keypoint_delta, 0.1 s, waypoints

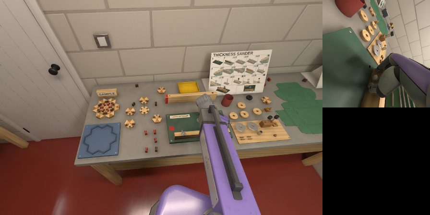R 347 784 436, 7 92 -39, 100 -6 5, 18, tips 15 23 122, 15 75 123, 6 36 87, -9 31 78, -18 32 69. Base. Camera 829, 0 80 60, 100 0 0

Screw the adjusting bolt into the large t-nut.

R523501502462491496449504495t500504500i499496500m500500500r500500499l500501502 B500500500
